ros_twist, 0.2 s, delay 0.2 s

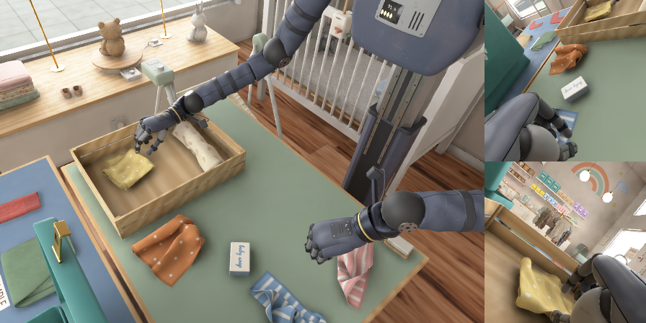R 600 -431 851, 61 -2 -79, 79 -2 61, 14, tips 15 26 124, 15 68 125, 7 43 74, -10 40 66, -21 39 59. L 475 165 928, -6 -7 -100, -76 65 0, 0, tips 15 -36 125, 16 -57 126, 6 -43 75, -10 -40 66, -22 -39 60. Base. Camera 872 329 1604, -46 -51 -72, -76 65 3

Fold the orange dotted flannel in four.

right_twist: {linear: {x: 0.008, y: -0.009, z: 0.058}, angular: {x: 0.01, y: 0.09, z: 0.04}}
right_gripper: {position: 0.015}
right_thumb: {thumb_x: 0.000, thumb_y: 0.000, thumb_z: 0.000}
right_index: {index_x: 0.000, index_y: 0.000, index_z: 0.000}
right_middle: {middle_x: 0.000, middle_y: 0.000, middle_z: 0.000}
right_ring: {ring_x: 0.000, ring_y: 0.000, ring_z: 0.000}
right_little: {little_x: 0.000, little_y: 0.000, little_z: 0.000}
left_twist: {linear: {x: 0.000, y: 0.000, z: 0.000}, angular: {x: 0.00, y: 0.00, z: 0.00}}
left_gripper: {position: 0.000}
left_thumb: {thumb_x: 0.000, thumb_y: 0.000, thumb_z: 0.000}
left_index: {index_x: 0.000, index_y: 0.000, index_z: 0.000}
left_middle: {middle_x: 0.000, middle_y: 0.000, middle_z: 0.000}
left_ring: {ring_x: 0.000, ring_y: 0.000, ring_z: 0.000}
left_little: {little_x: 0.000, little_y: 0.000, little_z: 0.000}
cmd_vel: {linear: {x: 0.000, y: 0.000}, angular: {z: 0.00}}
